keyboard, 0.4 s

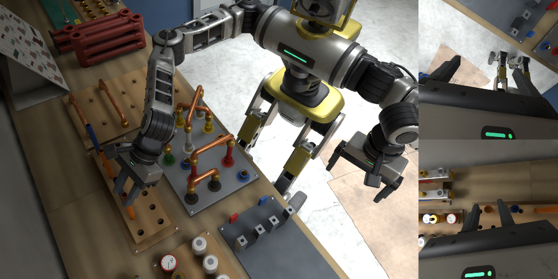R -182 714 353, -44 81 -40, -67 0 74, 36. L 357 639 361, 0 100 0, -75 0 66, 110. Base. Camera 1682, 3 81 59, 100 -4 0

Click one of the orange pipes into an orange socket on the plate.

R> f10
